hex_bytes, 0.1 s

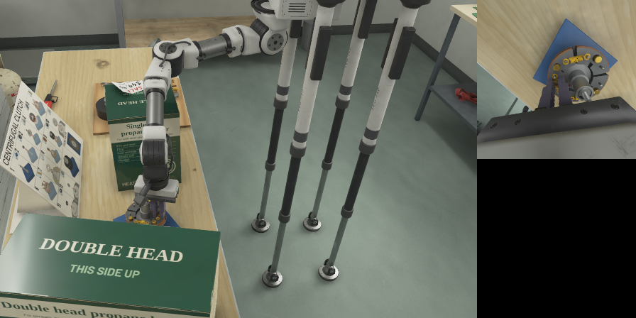R -170 945 875, 0 100 0, -99 0 12, 9. Base. Camera 1035, 4 64 77, 100 -6 0

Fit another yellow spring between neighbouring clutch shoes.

800800800800800800C88800800800
